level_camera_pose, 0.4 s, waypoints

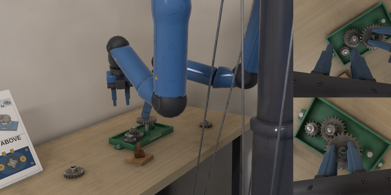R -26 398 1267, -32 95 -1, -3 0 100, 24. L -114 321 1207, -4 95 29, 99 0 13, 38. Base. Camera 1375, -1 25 97, 100 5 0
R493599567468595499497500600024 L471580552496595529599500513038 B500500500

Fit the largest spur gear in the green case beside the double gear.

R494605567467594499498500600000 L472580552496595529599500513038
